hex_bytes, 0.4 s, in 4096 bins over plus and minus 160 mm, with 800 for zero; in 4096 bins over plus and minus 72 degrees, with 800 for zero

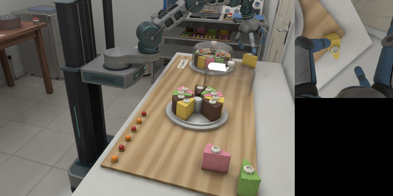R 593 431 1389, 35 93 7, 91 -33 -25, 88, tips 0 -53 157, 124 0 138, 0 53 157, -124 0 138. Base. Camera 574, 0 49 87, 100 0 0

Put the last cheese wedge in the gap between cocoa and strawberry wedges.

7557E17B984981B9C073C800800800800800800800800800800800800800800800
